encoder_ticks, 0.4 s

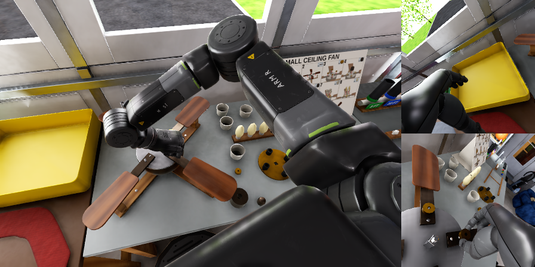R joints 96 10 -117 98 -86 101 5, 379 -101 136, 3 -2 -100, -15 -99 1, 8, tips 16 31 124, 16 64 125, 6 45 63, -10 43 56, -22 42 51. L joints 120 77 -109 116 77 -68 42, 447 352 325, 0 0 -100, -100 0 0, 96, tips 15 12 123, 21 -106 124, 4 -106 125, -13 -107 122, -28 -104 102. Torso joints 360. Base. Head -28 52. Camera 61 -33 645, 54 -29 -79, -47 -88 0
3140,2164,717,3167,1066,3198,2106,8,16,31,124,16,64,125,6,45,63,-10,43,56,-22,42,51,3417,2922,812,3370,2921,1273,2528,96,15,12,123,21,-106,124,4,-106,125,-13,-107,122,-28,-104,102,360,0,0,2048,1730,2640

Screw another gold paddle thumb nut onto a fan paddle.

3132,2161,713,3162,1061,3194,2106,0,17,49,118,18,45,118,6,45,63,-10,44,56,-21,41,52,3417,2922,812,3370,2921,1273,2528,96,15,12,123,21,-106,124,4,-106,125,-13,-107,122,-28,-104,102,360,0,0,2048,1731,2639
